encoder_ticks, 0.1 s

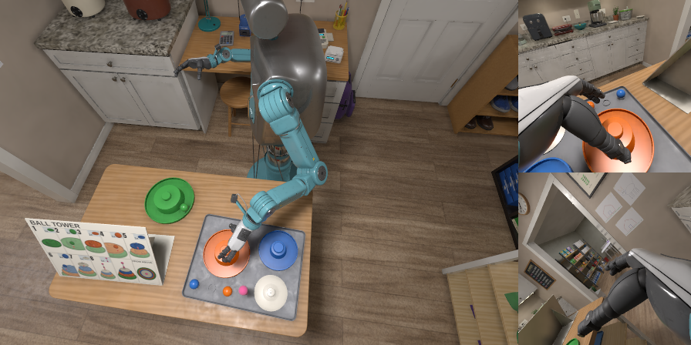R joints -12 27 -1 127 71 -22 47, 428 -157 236, 34 94 0, 94 -34 3, 96, tips 15 -12 123, 21 106 124, 4 106 125. L joints -27 20 66 124 41 -72 48, 243 603 146, 51 -14 -85, -27 -96 0, 96, tips 15 11 123, 21 -104 125, 4 -104 125. Torso joints 387. Base. Camera 100 835 1075, 1 -48 -88, -100 4 -4
1914,2352,2033,3499,2853,1795,2579,96,15,-12,123,21,106,124,4,106,125,1735,2273,2794,3460,2512,1229,2598,96,15,11,123,21,-104,125,4,-104,125,387,0,0,2048

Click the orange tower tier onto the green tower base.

1915,2351,2033,3498,2852,1794,2580,96,15,-12,123,21,106,124,4,106,125,1732,2257,2801,3407,2512,1275,2564,96,15,11,123,21,-105,124,5,-105,125,387,0,0,2048
